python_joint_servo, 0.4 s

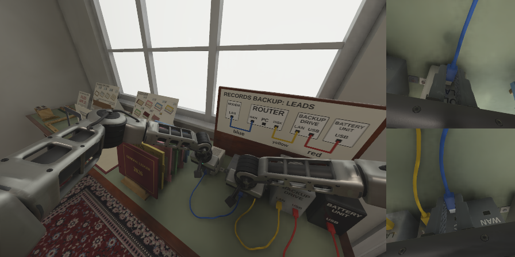R joints 87 16 -112 92 -114 69 -83, 483 -46 49, 31 -7 -95, 21 98 0, 15. L joints 87 26 -111 82 -103 57 -130, 546 112 48, 28 -6 -96, 22 98 0, 15. Torso joints 384. Base. Camera 125 30 522, 82 29 -50, 33 -94 0
right.servo_j([1.521, 0.280, -1.946, 1.610, -1.991, 1.207, -1.443])
right.gripper.move(0.015)
left.servo_j([1.518, 0.454, -1.929, 1.435, -1.805, 0.991, -2.264])
left.gripper.move(0.015)
torso.move(0.384)
base.move(0.000, 0.000, 0.000)

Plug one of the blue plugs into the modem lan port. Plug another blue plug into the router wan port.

right.servo_j([1.520, 0.280, -1.946, 1.606, -1.989, 1.205, -1.447])
right.gripper.move(0.000)
left.servo_j([1.505, 0.411, -1.912, 1.336, -1.769, 0.990, -2.329])
left.gripper.move(0.000)
